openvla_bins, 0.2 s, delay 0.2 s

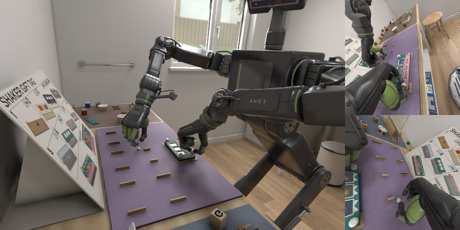R -119 103 700, -5 95 31, -36 27 -89, 9, tips 18 30 106, 17 65 108, 6 44 74, -10 40 66, -22 39 59. L 63 127 660, -4 95 30, 80 21 -57, 2, tips 17 -34 107, 18 -57 108, 7 -45 63, -10 -43 56, -22 -42 51. Base. Camera 345, 5 -95 -31

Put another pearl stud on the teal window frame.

128 134 130 128 128 128 26 128 128 128 128 128 128 128 128 128 128 128 128 128 128 128 128 128 128 128 128 128 0 128 128 128 128 128 128 128 128 128 128 128 128 128 128 128 128 128 128
